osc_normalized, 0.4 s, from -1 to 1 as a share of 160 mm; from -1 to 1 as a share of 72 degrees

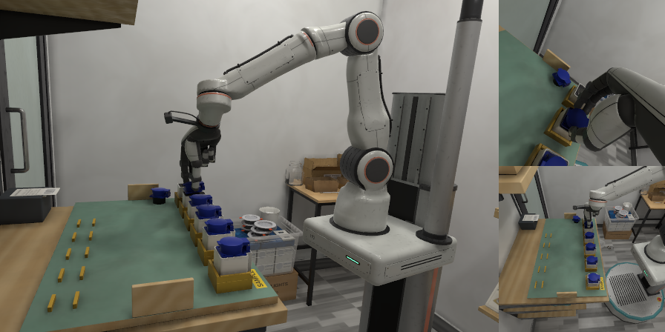R 476 -282 123, -2 -3 -100, -12 -99 3, 37, tips 21 36 176, 34 94 178, 9 93 178, -15 61 79, -31 59 72. Base. Camera 829 684 380, -48 -85 -19, -87 48 5

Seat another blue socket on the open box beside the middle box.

[-0.015, 0.006, -0.042, -0.005, -0.037, 0.000, 0.68, 0.000, 0.000, 0.000, 0.000, 0.000, 0.000, 0.000, 0.000, 0.000, 0.000, 0.000, 0.000, 0.000, 0.000, 0.000, 0.000, 0.000, 0.000]
